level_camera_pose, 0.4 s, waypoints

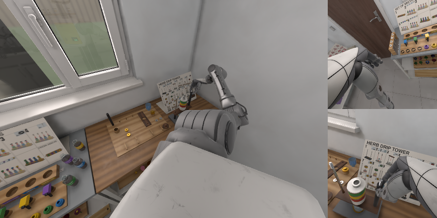R 229 521 734, -36 91 -21, -55 -3 83, 3, tips 17 38 134, 17 65 135, 7 49 67, -11 47 60. L -572 402 -388, 0 100 0, 91 0 -41, 104, tips 9 10 133, 25 -112 135, 6 -113 135, -11 -113 131. Base. Head -66 44. Camera 775, 0 70 72, 100 0 0
R557630433464591479445497583003t500500500i500500500m500500500r500500500 L357600153500600500591500459104t500500500i500500500m500500500r500500500 B500500500 E500500

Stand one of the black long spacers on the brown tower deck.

R557633433464591480445497583000t500518494i503482493r500499500
